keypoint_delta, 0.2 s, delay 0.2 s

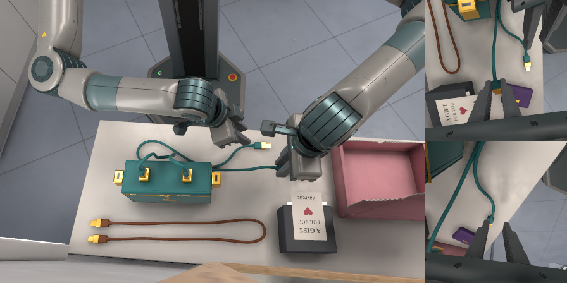R 82 726 317, 47 88 9, -18 0 98, 30. L 164 675 208, -8 100 1, 2 0 100, 19. Camera 1594, 0 93 38, 100 1 0

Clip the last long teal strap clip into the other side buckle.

R505512503511488477530488479 L514487490474497480474497517
